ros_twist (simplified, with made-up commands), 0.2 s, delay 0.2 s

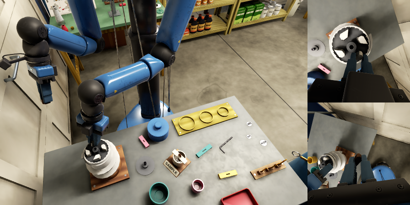R 403 -298 1134, 42 -10 -90, -60 -78 -19, 15. L 501 -134 1012, 23 -19 -96, -28 -95 12, 15. Base. Camera 779 124 1620, -60 -6 -80, -6 100 -3

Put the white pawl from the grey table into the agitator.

right_twist: {linear: {x: 0.000, y: 0.000, z: 0.000}, angular: {x: 0.00, y: 0.00, z: 0.00}}
right_gripper: {position: 0.010}
left_twist: {linear: {x: -0.012, y: 0.013, z: -0.001}, angular: {x: 0.00, y: 0.00, z: 0.00}}
left_gripper: {position: 0.000}
cmd_vel: {linear: {x: 0.000, y: 0.000}, angular: {z: 0.00}}
